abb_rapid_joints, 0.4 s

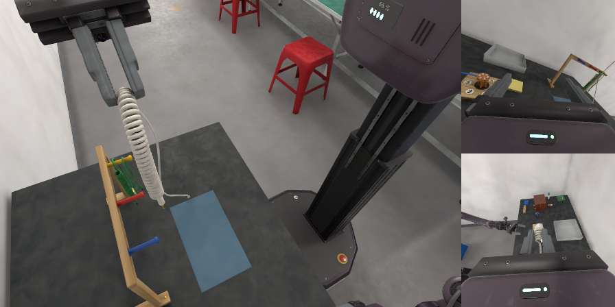R joints 87 31 -59 77 -70 28 -121, 577 23 610, 2 86 -51, 100 -3 -1, 15. L joints -36 36 -5 89 10 36 -127, 419 341 183, 96 -28 -7, -23 -90 37, 110. Torso joints 945. Base. Camera 583 252 777, -29 -53 -80, -88 47 1
T_ROB_R: MoveAbsJ [86.8,30.8,-59.3,77.1,-70.3,28.2,-121.4], vmax, fine, tool0;
T_ROB_R: g_MoveTo 15.3;
T_ROB_L: MoveAbsJ [-35.6,35.8,-5.3,89.2,10.1,35.6,-126.8], vmax, fine, tool0;
T_ROB_L: g_MoveTo 110.0;
Set_torso [945.0];
Set_base [0.0,0.0,0.0];

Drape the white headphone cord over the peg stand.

T_ROB_R: MoveAbsJ [81.3,39.7,-61.9,87.1,-69.4,26.5,-123.5], vmax, fine, tool0;
T_ROB_R: g_MoveTo 0.4;
T_ROB_L: MoveAbsJ [-35.6,35.8,-5.3,89.1,10.1,35.6,-126.8], vmax, fine, tool0;
Set_base [-0.1,0.1,0.0];
